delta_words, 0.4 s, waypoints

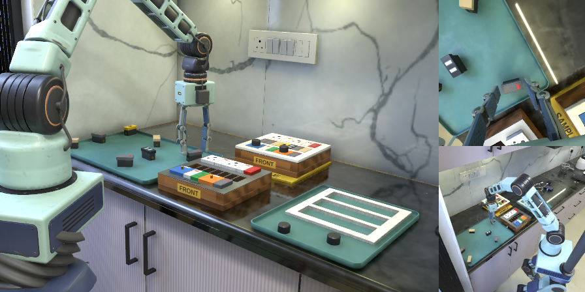R -60 372 1270, 0 100 0, 85 0 53, 56. Base. Camera 421, 1 28 96, 100 -3 0

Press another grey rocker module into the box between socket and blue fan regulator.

R right 0 close 19
